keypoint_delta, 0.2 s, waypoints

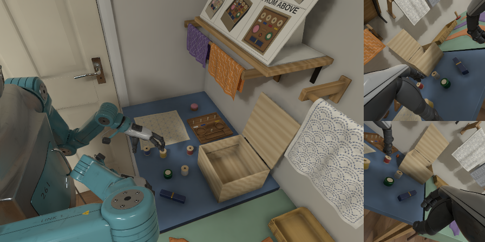R -136 694 383, 9 100 1, 100 -9 4, 40, tips 15 20 125, 21 74 125, 4 74 126. L -128 684 589, 17 99 0, -99 17 -1, 96, tips 15 12 123, 21 -106 124, 4 -106 125. Base. Camera 807, 1 67 75, 100 -2 0

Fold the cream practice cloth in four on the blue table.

R500500501495500500504499500t500500500i500500500m500500500 L500500501499500500499500500 B524546547
